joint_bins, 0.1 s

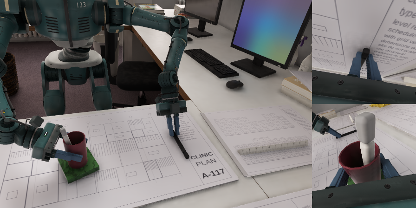R joints 67 11 -77 32 -32 52 -94, 664 5 80, 25 92 -32, 97 -26 1, 62. L joints 87 56 -114 88 58 -38 54, 597 351 24, 57 2 -82, -2 100 0, 13. Torso joints 316. Camera 1194 34 597, -78 30 -56, 31 95 8

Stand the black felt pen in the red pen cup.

128 128 128 128 128 128 128 130 133 129 130 131 137 120 125 0 128
